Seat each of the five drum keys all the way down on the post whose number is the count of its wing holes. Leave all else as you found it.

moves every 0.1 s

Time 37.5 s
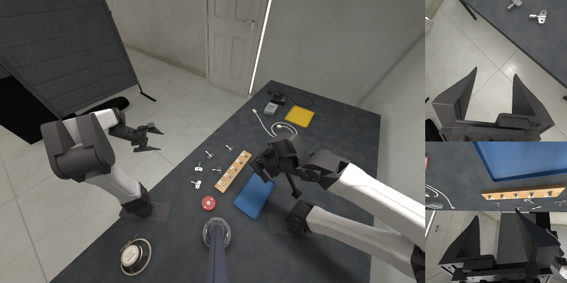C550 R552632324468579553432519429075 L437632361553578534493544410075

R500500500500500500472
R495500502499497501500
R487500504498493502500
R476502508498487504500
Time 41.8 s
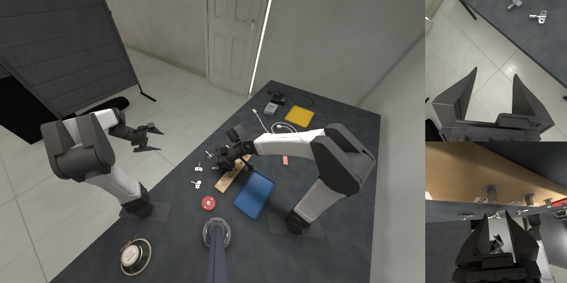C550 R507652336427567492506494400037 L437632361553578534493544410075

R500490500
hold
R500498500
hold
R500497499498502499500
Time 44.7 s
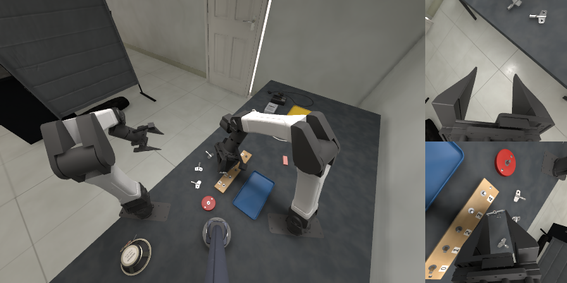C550 R511640326452579463419444485037 L437632361553578534493544410075

R501496495484513493500
R500496494484514493500
R500495494485514493500
R500495494484514493500
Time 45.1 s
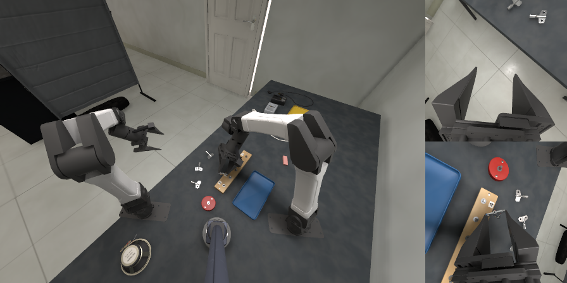C550 R511638324452576456413452510037 L437632361553578534493544410075

R500495494484513493500
R500496494484513493500
R501496493484513492500
R501496494484514492500
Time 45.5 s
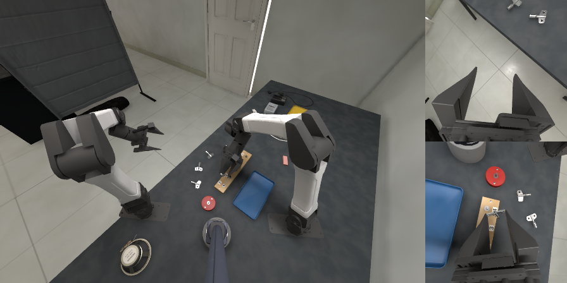C550 R512637321452571449413466535037 L437632361553578534493544410075

R500496494484514493500
R500497495484514493500
R500497495484513493500
R500497495484513492500
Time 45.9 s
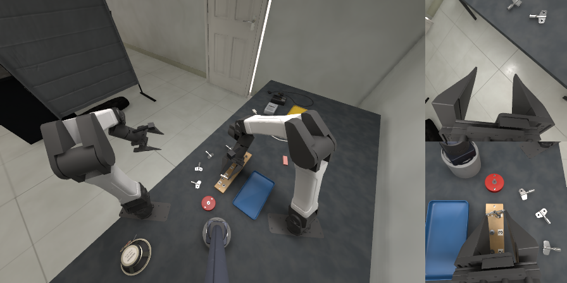C550 R512636319449566444418483555037 L437632361553578534493544410075

R500498494484514492500
R500500495485512493500
R500501496488510495500
R499501498492507497500
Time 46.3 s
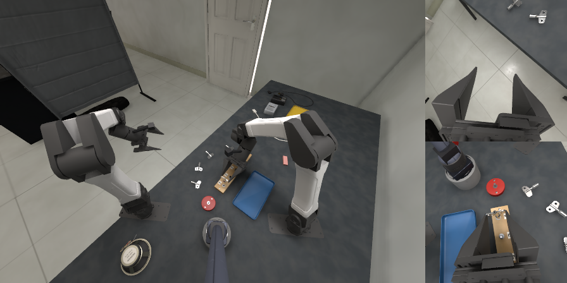C550 R513637318447561441426501567037 L437632361553578534493544410075

R499502499
hold
hold
hold
R500501500497501500500
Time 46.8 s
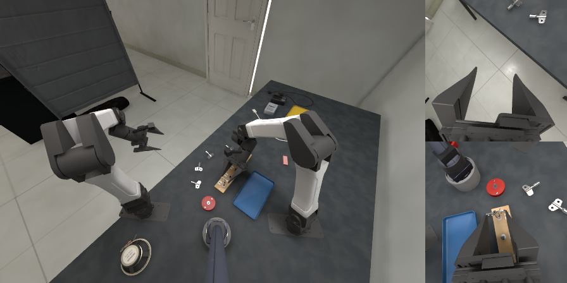C550 R513637317447560440427503568037 L437632361553578534493544410075

R501502501496501500500
R500503501
R499503501
R499504500
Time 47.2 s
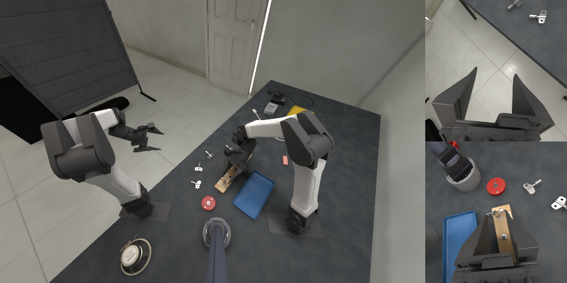C550 R513638318447559439427505568037 L437632361553578534493544410075

R499504500
R500503501
R500503501
R500503501
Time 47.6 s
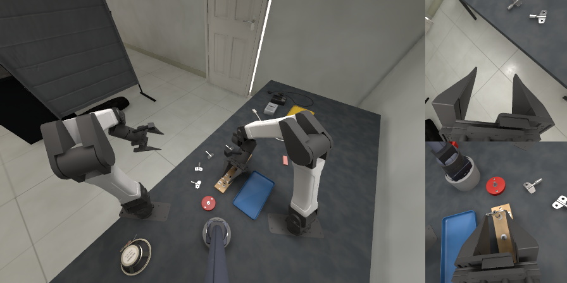C550 R513639318446558439428506569037 L437632361553578534493544410075

R501505502
R501506501
R501508500
R501510499
